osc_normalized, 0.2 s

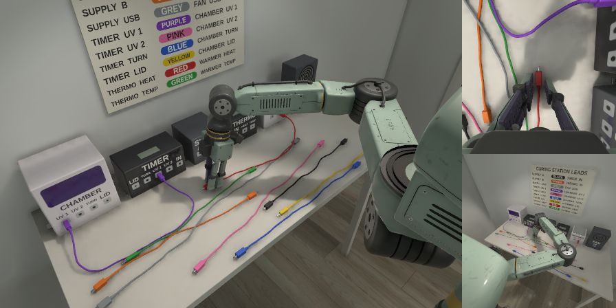R 706 41 22, 2 21 -98, 100 -8 0, 22. Base. Camera 156 394 647, 61 -48 -63, -63 -77 -3

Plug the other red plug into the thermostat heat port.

[0.000, 0.000, 0.000, 0.000, 0.000, 0.000, 1.00, 0.000, 0.000, 0.000]
